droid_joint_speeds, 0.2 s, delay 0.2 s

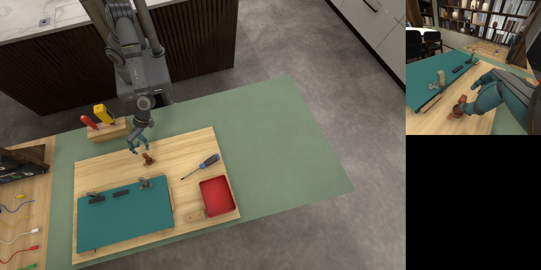R joints -50 27 -40 117 -59 29 161, 536 0 974, 56 7 -83, 13 -99 0, 23, tips 13 14 105, 13 63 105, 5 37 63. Torso joints 583. Base. Camera 920 246 1774, -43 4 -90, 25 96 -8

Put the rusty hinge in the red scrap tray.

[0.04, 0.09, 0.03, -0.07, 0.03, -0.02, 0.00, 0.77, 0.000, -0.005, 0.004, 0.000, 0.001, 0.004, 0.000, 0.000, 0.000, 0.000, 0.000, 0.000, 0.00]
